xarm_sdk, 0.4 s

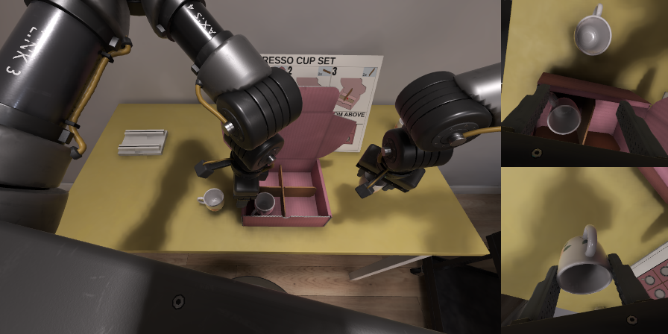R 468 -231 122, 32 -16 -93, 45 90 0, 55. L 369 95 129, 12 17 -98, 96 23 16, 79. Base. Camera 121 16 583, 56 12 -82, 22 -98 0
right.set_servo_cartesian([467.8, -231.1, 121.6, 179.8, 21.0, 153.4])
right.set_gripper_position(426)
left.set_servo_cartesian([368.7, 95.4, 128.6, 170.8, -7.8, 105.0])
left.set_gripper_position(613)
base.move(0.0, 0.0, 0.0)

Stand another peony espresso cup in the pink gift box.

right.set_servo_cartesian([477.9, -130.6, 148.3, 179.6, 21.6, 159.5])
right.set_gripper_position(365)
left.set_servo_cartesian([349.6, 133.9, 129.1, 174.5, -18.4, 71.8])
base.move(-0.1, 0.0, 0.0)
